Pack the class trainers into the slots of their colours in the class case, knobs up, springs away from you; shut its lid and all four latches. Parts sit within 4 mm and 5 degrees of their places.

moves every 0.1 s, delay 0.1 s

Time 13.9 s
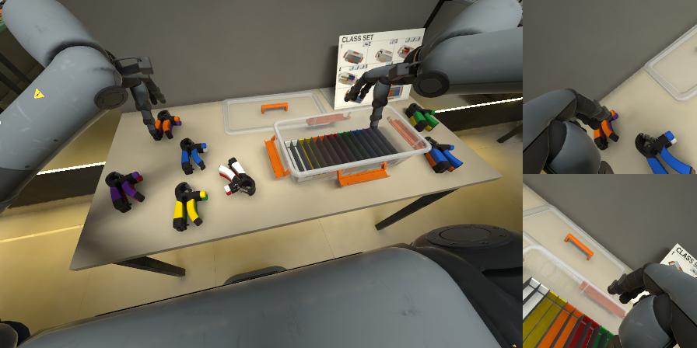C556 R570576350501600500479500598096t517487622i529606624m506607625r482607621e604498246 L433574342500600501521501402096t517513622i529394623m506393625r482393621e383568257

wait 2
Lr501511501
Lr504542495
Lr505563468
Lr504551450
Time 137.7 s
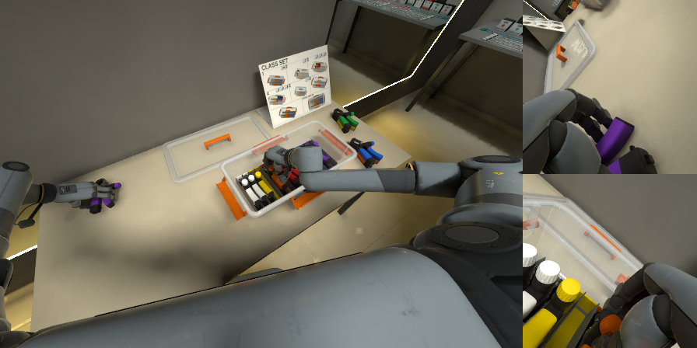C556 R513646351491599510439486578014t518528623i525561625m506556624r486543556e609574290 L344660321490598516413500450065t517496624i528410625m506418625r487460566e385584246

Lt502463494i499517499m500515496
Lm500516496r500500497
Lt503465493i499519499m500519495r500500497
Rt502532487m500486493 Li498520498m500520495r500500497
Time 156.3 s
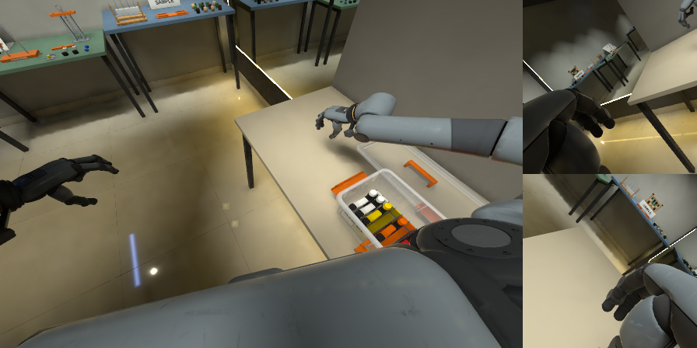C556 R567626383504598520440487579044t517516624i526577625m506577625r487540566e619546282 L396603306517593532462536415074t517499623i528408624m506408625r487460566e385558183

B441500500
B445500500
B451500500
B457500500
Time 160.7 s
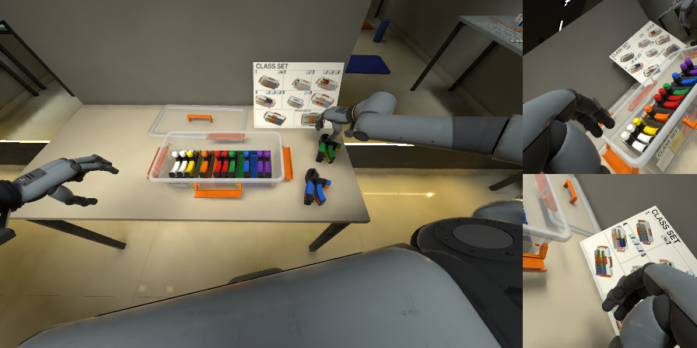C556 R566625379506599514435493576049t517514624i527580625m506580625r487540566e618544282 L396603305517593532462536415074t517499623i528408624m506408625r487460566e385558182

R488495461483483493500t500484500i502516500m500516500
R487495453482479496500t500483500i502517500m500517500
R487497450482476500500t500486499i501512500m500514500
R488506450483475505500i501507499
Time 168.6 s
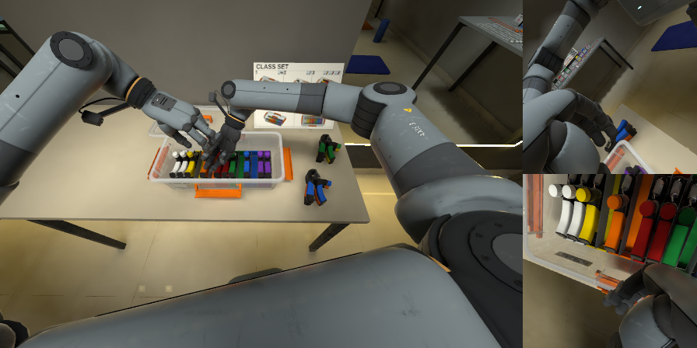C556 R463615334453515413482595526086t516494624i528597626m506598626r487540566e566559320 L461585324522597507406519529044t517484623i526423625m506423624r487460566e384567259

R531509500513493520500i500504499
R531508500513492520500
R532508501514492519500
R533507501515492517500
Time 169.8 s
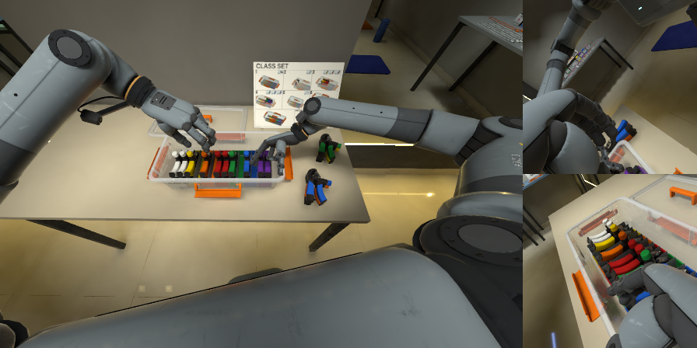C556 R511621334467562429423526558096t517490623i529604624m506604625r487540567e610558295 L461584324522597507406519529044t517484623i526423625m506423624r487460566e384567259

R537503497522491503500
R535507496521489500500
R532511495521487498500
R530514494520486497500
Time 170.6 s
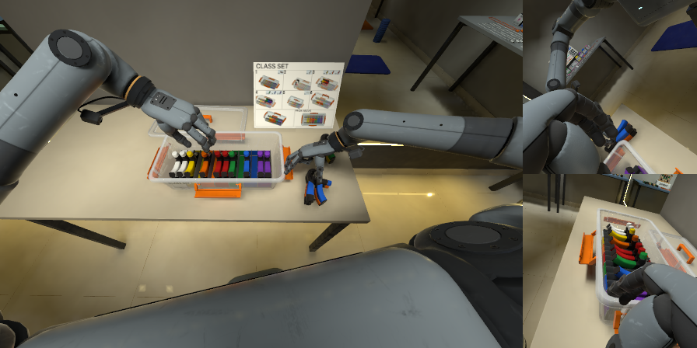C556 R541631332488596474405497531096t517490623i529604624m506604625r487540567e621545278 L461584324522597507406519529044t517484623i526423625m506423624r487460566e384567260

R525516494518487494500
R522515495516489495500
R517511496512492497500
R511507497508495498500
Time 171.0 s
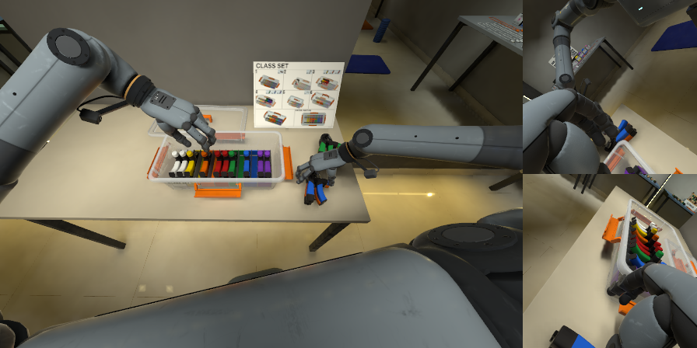C556 R552638330499600498401499513096t517490623i529604624m506604625r487540567e622540273 L461584324522597507406519529044t517484623i526423625m506423624r487460566e384567260

R505504498504497499500
hold
hold
hold
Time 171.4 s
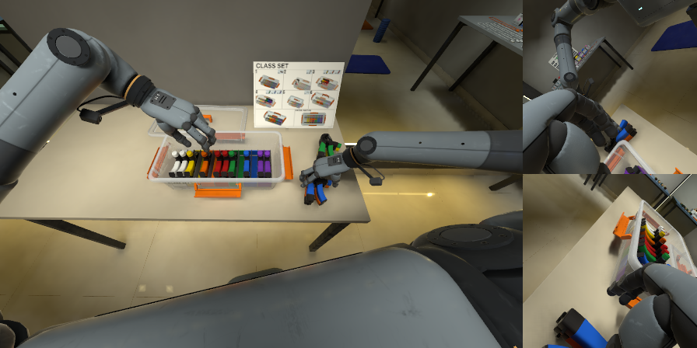C556 R554640330500600504400500509096t517490623i529604624m506604625r487540567e622539272 L461584324522597507406519529044t517484623i526423625m506423624r487460566e384567260

R501508500t500504501i500495501m500496500
R501517500
R501524500t500507501i500495500m500495500
R501528501i500497499m500495500
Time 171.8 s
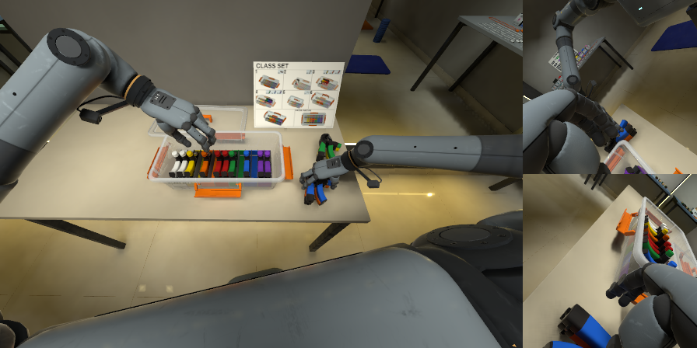C556 R555646330500600504400500509088t517495624i528598625m506600625r487540567e622544273 L461584324522597507406519529044t517484623i526423625m506423624r487460566e384567260

R501526500t500504500i500497500m500495500
R500520500t500503500i500496500m500495500
R500510500t500503500i500495500m500495500
R500503500t500503500m500495500
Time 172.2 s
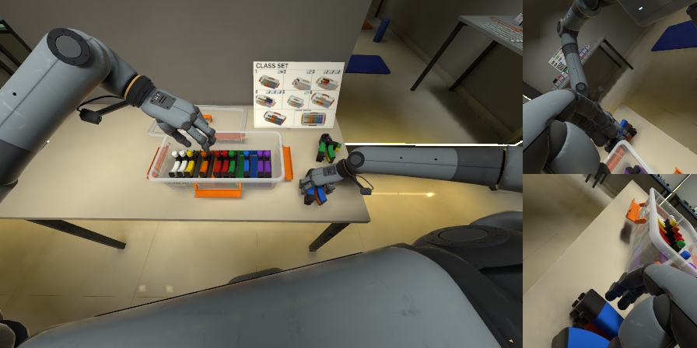C556 R555655330500600503400500509077t517500624i528593625m506594625r487540567e622551275 L461584324522597507406519529044t517484623i526423625m506423624r487460566e384567259

Rt499503500i500496500m500495500
Ri500496500m500495500
Rt500503500i500496500m500495500
Ri500496500m500495500
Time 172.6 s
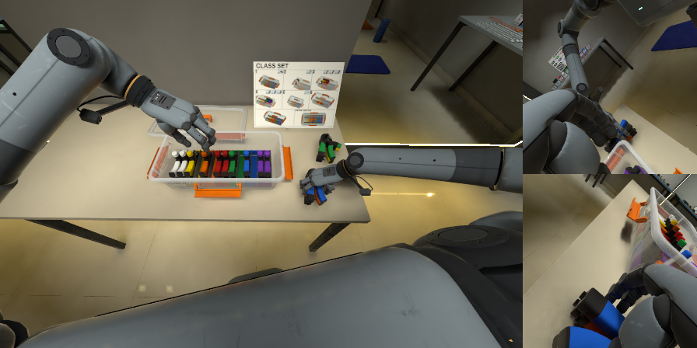C556 R555655330500600504400500509068t517503624i527588625m506587625r487540567e622551275 L461584324522597507406519529044t517484623i526423625m506423624r487460566e384567260

Ri500495500m500495500
Rt500502500m500495500
Rt500502500i500495500m500495500
Rt500502500i500495500m500495500
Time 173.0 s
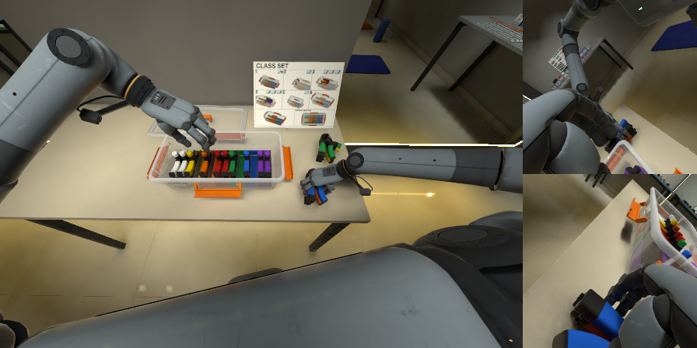C556 R555655330500600504400500509061t517505624i527584625m506581625r487540567e622551275 L461584324522597507406519529044t517484623i526423625m506423624r487460566e384567260

Rt500498500i500501500m500495500
Rt500499500i500500499m500499500
Rt500513500i500494500m500495499r500500499
Rt501528498i499487499m500489497r500500497
Rt502536494i499484498m500485495
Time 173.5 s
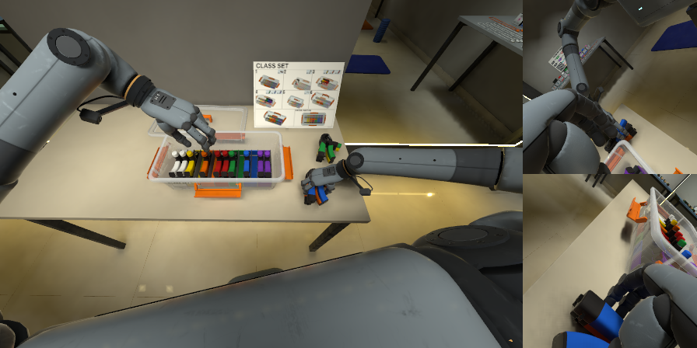C556 R555655330500600504400500509057t517506624i527581625m506579625r487540566e622551275 L461584324522597507406519529044t517484623i526423625m506423624r487460566e384567260

Ri499484498r500500497
Rt503535493i499481497m500482495r500500497 L501500500e499497499
R500498500m500482495r500500497 L505500500501501501500
R500494500t503532494r500500497 L511500500503501502500
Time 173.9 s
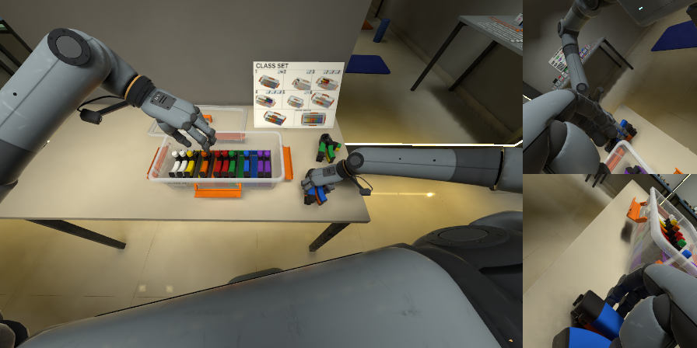C556 R555656330500600503400500509052t516510624i527580625m506578624r487540562e622551275 L462584324521597507406518529044t517484623i526423625m506423624r487460566e384566260

R500484500r500500497 L520499499505500503500
R500471500 L528499499506501504500
R500456499r500501498 L534500499507501504500
R500447499499500500500 L538500498508501505500
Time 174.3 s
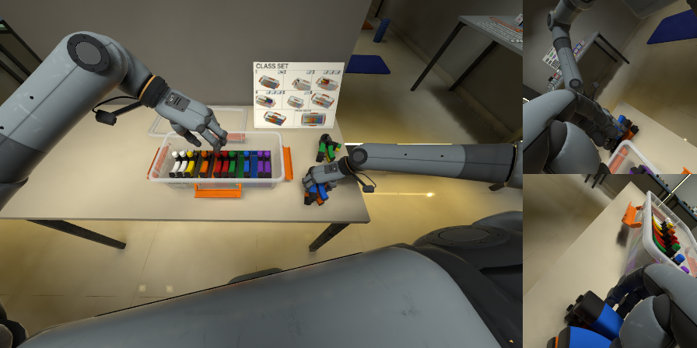C556 R555646330500600504400500509051t516510624i526579625m506577624r487540559e622542272 L471584325516598514406511532044t517484623i526423625m506423624r487460566e388566265

R497446501497503499500 L539500498509501505500
R493452504494506499500r500501499 L539500499509501505500
R488465509489512498500 L539500499509501505500e519493523
R483479514484518497500 L539500500509501505500e520491523
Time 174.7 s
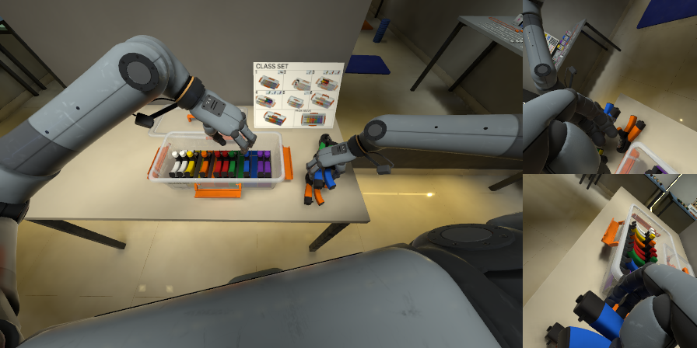C556 R553624331501600497401502516051t516510624i526579625m506577624r487542557e622532270 L488585325509596526406499534044t517484623i526423625m506423624r487460566e395565276

R479487516481521497500 L539501500509501505500
R478489517481522497500 L540501500509501505500
R478490517481522496500 L540500499509501505500
R478490516480522496500e489519528 L539500498509501505500
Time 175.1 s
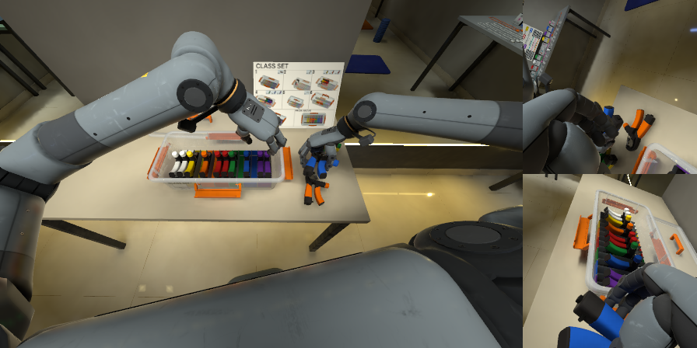C556 R544618337501595468412515544051t516510624i526579625m506577624r487542557e619543279 L506585325501592538407487534044t517484623i526423625m506423624r487460566e407561286

R478490516480523496500 L538501499509501505500
R479491516481523496500 L538501500509501505500
R479491515481523497500 L538501499509501505500
R480491515481523497500 L536502500508501504500
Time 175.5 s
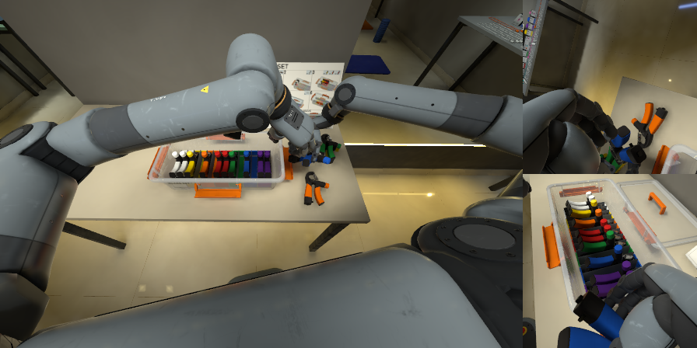C556 R534614343490581442432537563051t516510624i526579625m506577624r487542557e613550291 L523585325494586550409475533044t517484623i526423625m506423624r487460566e422557294

R480491514481523496500 L528506503506501503500
R480491514481522496500 L519510507505501503500
R480491514481521496500 L509513510
R481492512483520496500t504533494r500501499 L502515510
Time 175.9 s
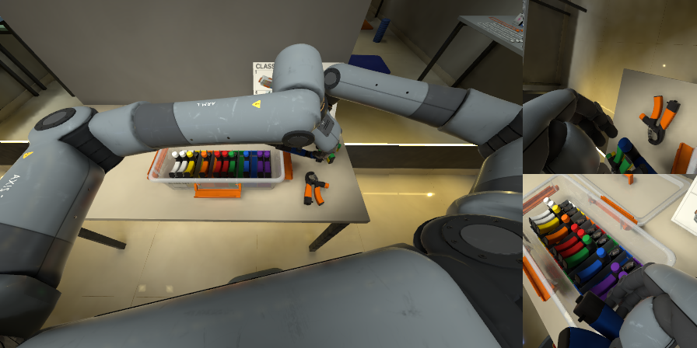C556 R524610349471562427458560568051t516510624i526579625m506577624r487542557e606554300 L533589328490581557411467532044t517484623i526423625m506423624r487460566e431556297

R486494509488515497500 L499511507
R492496505493509499500 L499507504
R497498502497505500500 L500503501501500500500
R499499500
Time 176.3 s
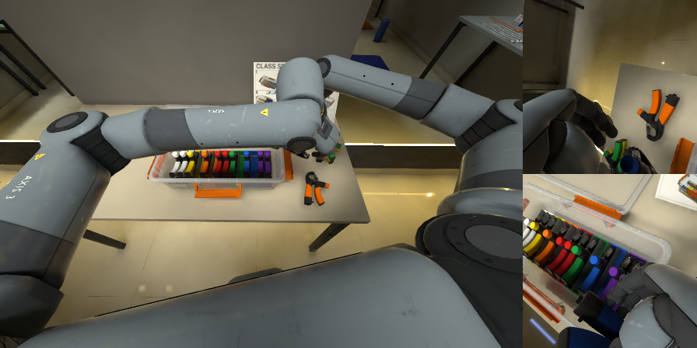C556 R519607352458550424473573563051t516510624i526579625m506577624r486543556e603555302 L534593331490581558411467532044t517484623i526423625m506423624r487460566e432557297

hold
hold
L499505505t500497500i500502500m500502500
L499511509t500495500i500505500m500504500
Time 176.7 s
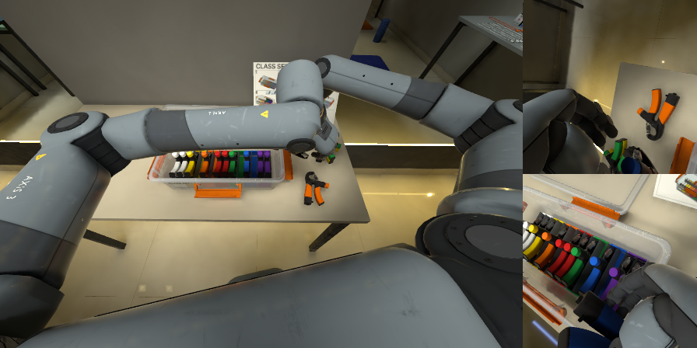C556 R519607352457550425474573564051t516510624i526579625m506577624r486543556e603555302 L534593331490581558411467532044t517484623i526423625m506423624r487460566e431558297

R500499500499500499500 L498517512500500501500m500504500
L498520515t500496500i500505500m500504500
L498519514t500497500i500505500m500504500
L498516511t500497500i500504500m500504500
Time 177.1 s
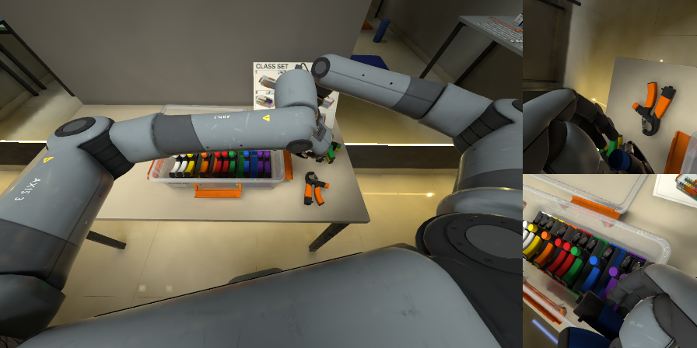C556 R519607352458550424474573563051t516510624i526579625m506577624r486543556e603555303 L533601337489581558412466532033t517479623i526429625m506428624r487460566e432561297

L499509506t500497500i500504500m500504500
L499503502t500497500i500504500m500504500
R500499499t506532494 Lt500497500i500504500m500504500
R500499499 Lt500497500i500505500m500504500
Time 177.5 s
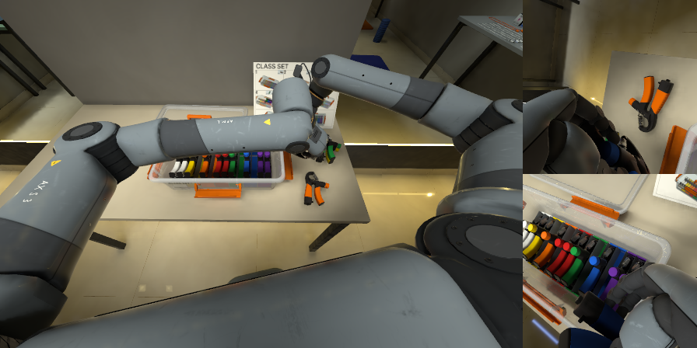C556 R519607353458550424474573563051t515511624i526579625m506577624r486543556e603555303 L532604339490581558412466532025t517475623i525435625m506433624r487460566e432562296

R500499499500500500500 Lt500496500i500505500m500504500
Li500499500m500504500
Lt500495500m500504500
Lt500495500m500504500
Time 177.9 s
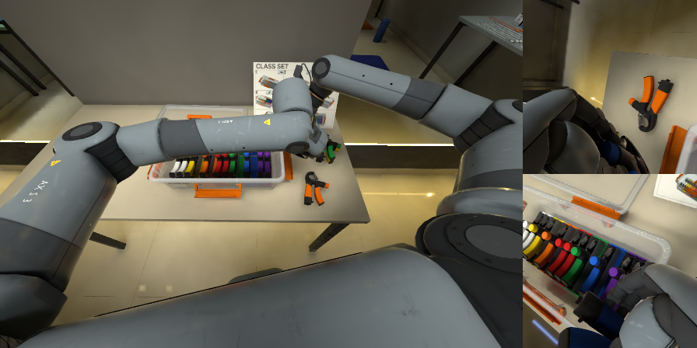C556 R519607352458550425474573563051t516511624i526579625m506577624r486543556e603555302 L532604339489581558412466532020t517473624i525436625m506438624r487460566e432562296

Lt499500500m500504500
Lt500494498i500504499m500502499
Lt501481494i499510497m500507496r500500498
Rt507532494 Lt503469488i499515495m500512493r500500497
Rt505525497i499487498m500487497 Lt504468487i499516494m500514493r500500497
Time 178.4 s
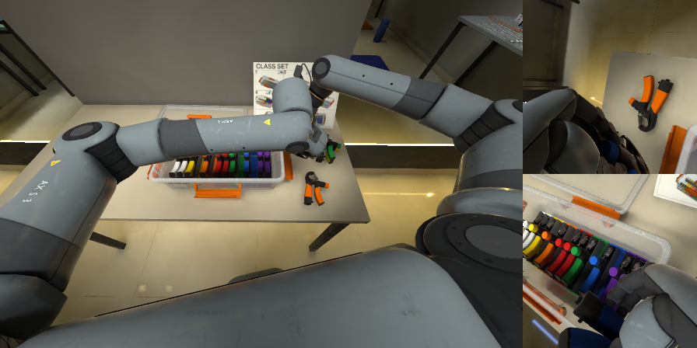C556 R519607352458550424474573563051t516511624i526579625m506577624r486543556e603555302 L532604339489581558412466531014t517470623i525436624m506441624r487460565e432562296

Rt502508500i500495500m500495500 Li499517494r500500497
R499498500t500499500i500501500m500501500 L500500500r500500497
L500499500r500500497
R500497499t501500500i500499500m500500499 L500498500r500500497
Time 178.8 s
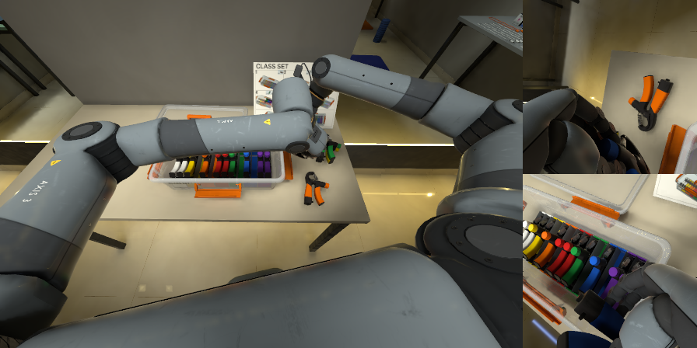C556 R519607352458550425474573563058t515507624i527583625m506581625r486543556e603555303 L532604339489581558412465531013t517469623i525436624m506441624r487460561e432562296

R500497499t501500500i500499500 L500497500
R501496501t501497500i500503500m500505500r500499502 Lr500499497
R503494505t501492500i501509500m500512500r500499505 Lt503473490i499516495m500513494
R505492510t501488499i501515499m500519499r500499505 Lt503480493i499513496m500510496
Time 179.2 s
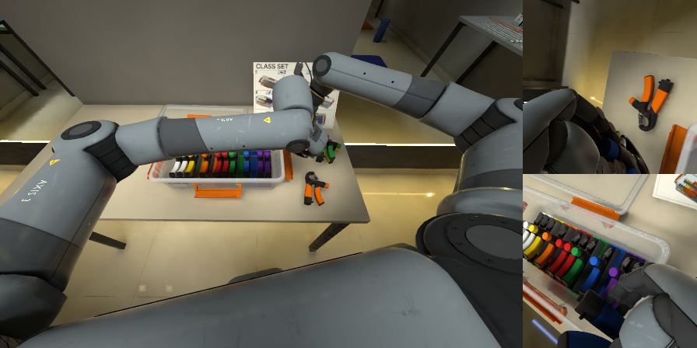C556 R519605353458550425474573563067t516504624i527588625m506587625r487542558e603554303 L532603339489581558412466531013t517469623i525436625m506441624r487459558e432561297

R508490515t501486499i502518498m500517499r500499505 Lr500499499
R511489519501499500500i501511499m500511500r500499505 L499498500
R511493520503496501500r500499505 L497499503499495498500t502479493r500498499
R510500518506493502500m500501500 L494500506498490497500
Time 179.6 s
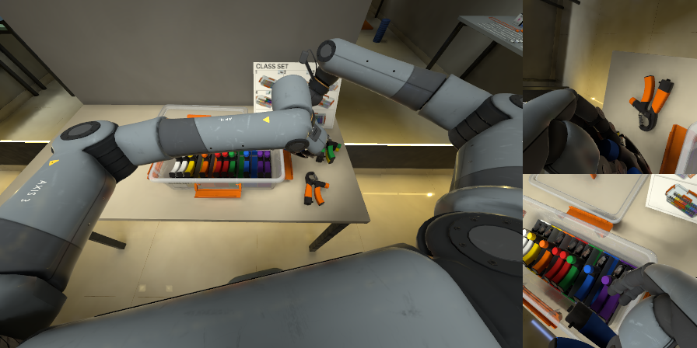C556 R524601361459551424472572564096t517490623i529605624m506604625r487541565e600554305 L532603340489581557410467529014t518469623i525436625m506441624r486458556e432562296

R509508516509489503500i500499501e493503505 L490501512497483495500
R509515515512485503500e491505507 L486501516496477494500
R509520514514483504500 L484502518496474493500t502475491i499514495m500510495
R508521512514483504500 L484503519496473493500t502472489i499516494m500512494
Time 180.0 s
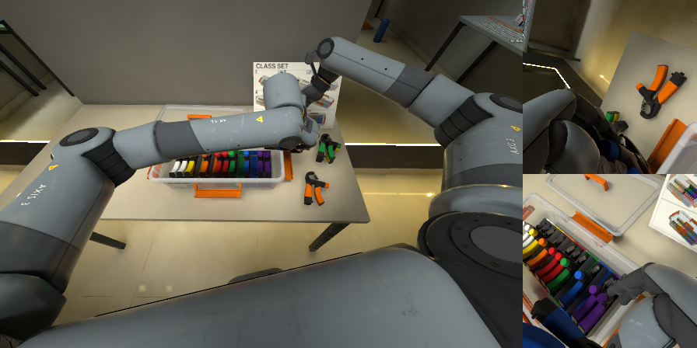C556 R528607368472562427454558567096t517490623i529604624m506604624r487541566e596556308 L526604346480586547403477500014t518469623i525436625m506441624r486457556e429565295

R509519509514483504500 L484503520495473492500t503469487i499518493m500513493
R510517505514483504500 L483503520495473492500i499517494
R512515498514483504500 L482503519496473493500
R514511491514483504500 L483503519496473493500
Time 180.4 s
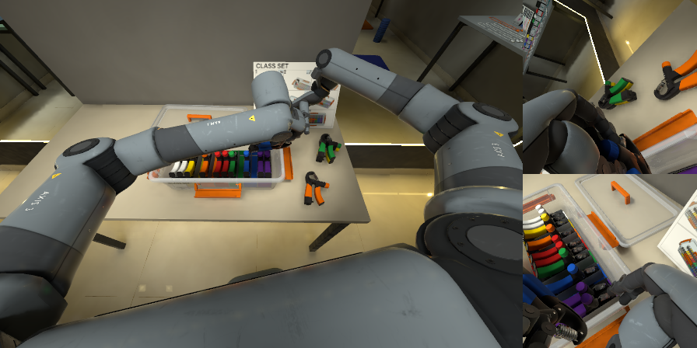C556 R533616370486576436434541563096t517490623i529604624m506604624r487541566e596560307 L518606355474592530409487461013t517469623i525436624m506441624r486457556e428570293

R516507487514483504500 L483502519496473493500
R517506484514483505500 L483502519496473493500e501503499
R516508482514484505500 L483502519496473493500
R516511480513484504500 L482503520496473492500
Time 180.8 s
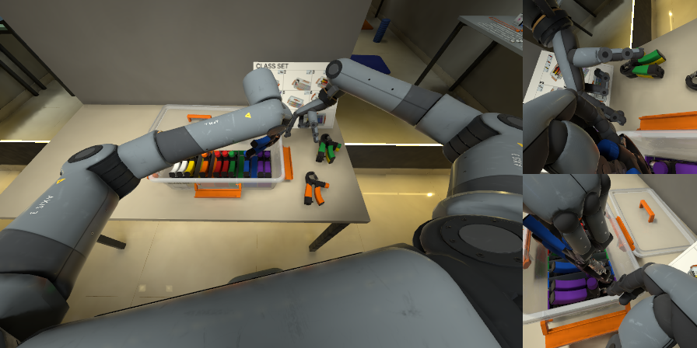C556 R541620365495588452417523550096t517490623i529604624m506604624r487541566e605561299 L510607363476596513431493428013t517469623i525436624m506441624r486457556e428572293

R515515475512485504500 L482504519495473492500
R514520471511486504500e521494475 L482503519495473493500
R514525467510486503500e519494475 L482502519496473493500
R513528464509487503500e517494475 L482503518496473493500
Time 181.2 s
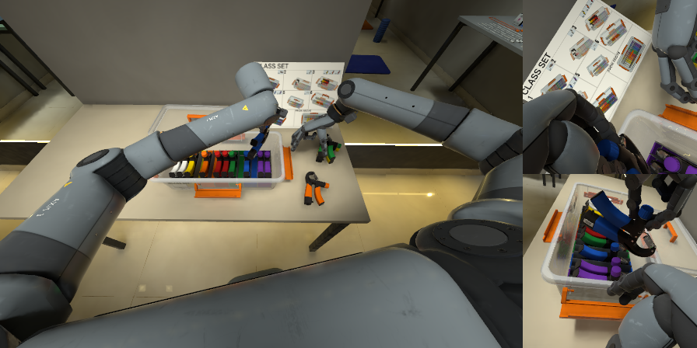C556 R548629353499595468406511533096t517490623i529604624m506604624r487541566e614559289 L503609371487599497466493406013t517469623i525436624m506441624r486457556e431574292

R512529462509488503500e516491475 L482504516496474493500
R512528463510488503500 L484506513496477494500
R511525467509489503500 L489510503497484496500
R510522472507490503500 L493512494499491498500
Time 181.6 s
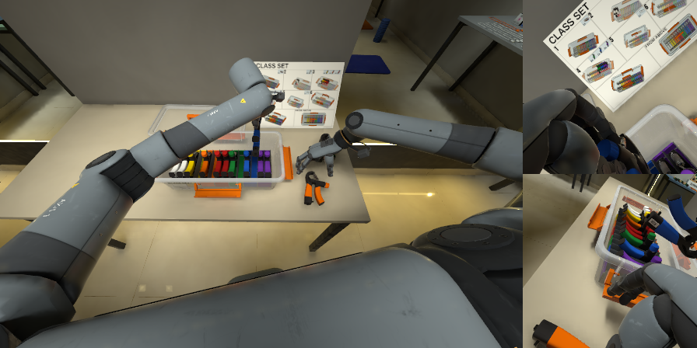C556 R553641338500598483401503516096t517490623i529604624m506604624r487541566e620554278 L496612376499599489498489401013t517469623i525436624m506441624r486457556e433576292

R507516480505493502500 L497511491500496499500
R504509488503496501500 L499507493
R502504494 L500503496
hold
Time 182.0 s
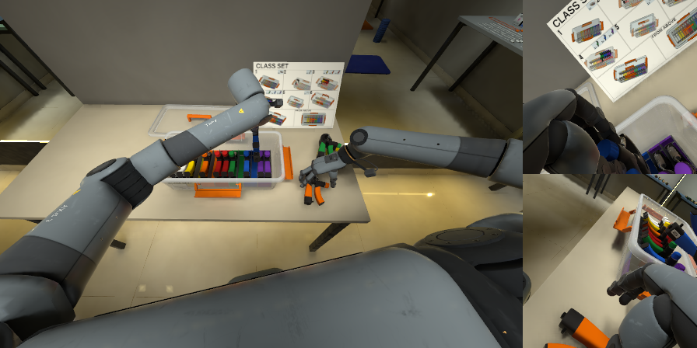C556 R555646332499599488400500509096t517490623i529604624m506604624r487541566e622553275 L496616373500599489501489401013t517469623i525436624m506441624r486457556e431579291

hold
hold
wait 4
R499508499t500504501i499494500m500495500 L498504497501502500500
R499517499 L496509495503504501500
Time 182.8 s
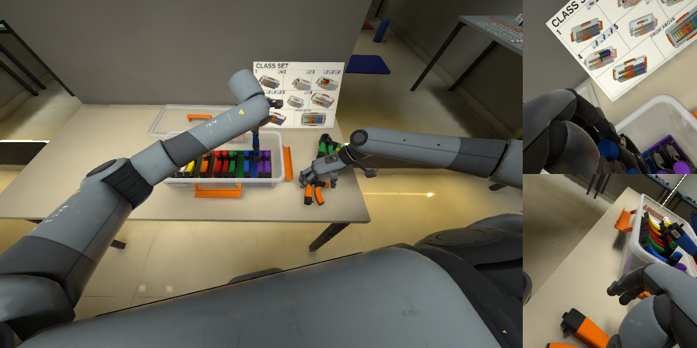C556 R555646332499599488400500509096t517490623i529603624m506604624r487541566e622554275 L496616373500599489501489401013t517469623i525436624m506441624r486457556e430580290

R498524498t500505501i500495500m500495500 L495518493504504501500
R498527497t500505500i500495500m500495500 L496524492504503501500e489511490
R499525497t500504500i499495500m500495500 L498527492504501500500e491512490
R500519498501499500500t500503500i500495500m500495500 L499528493504500500500e494514489
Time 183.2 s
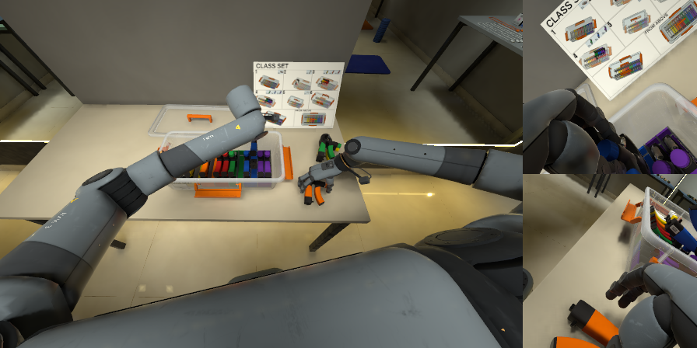C556 R555657331499599487400500509082t517497624i528595625m506597624r487541566e620562277 L494625370498600495496495400013t517469623i525436624m506441624r486457556e426585286

R500511498t500504500i500495500m500495500 L500527493505500500500e495514489
Ri500495500m500495500 L500523494506500499500
Rt500504500i500495500m500495500 L499520495508498499500
Rt499503500i500495500m500495500 L499519494509497500500
